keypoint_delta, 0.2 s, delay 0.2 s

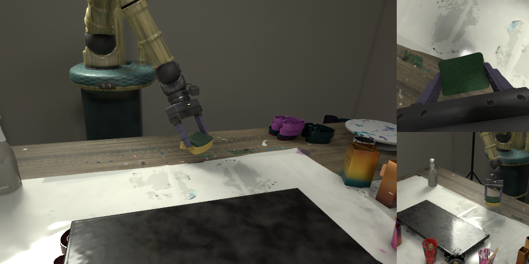R 9 330 753, 43 84 -33, -61 0 -80, 79. Camera 402, 2 38 93, 100 -4 0

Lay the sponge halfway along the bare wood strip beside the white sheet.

R468499506495502502503502507
